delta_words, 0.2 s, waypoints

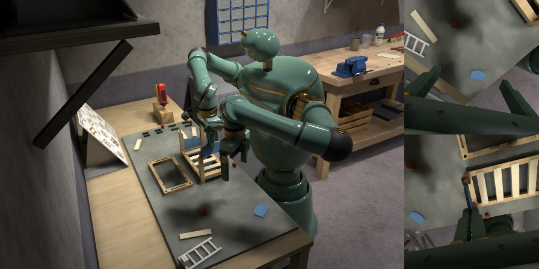R -3 574 967, 3 100 2, -41 0 91, 4. L 71 563 783, 0 100 0, 59 0 81, 108. Base. Camera 763, -3 48 87, 100 7 0

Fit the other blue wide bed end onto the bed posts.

R down 4 cw 1 close 4 L right 0 B500500500
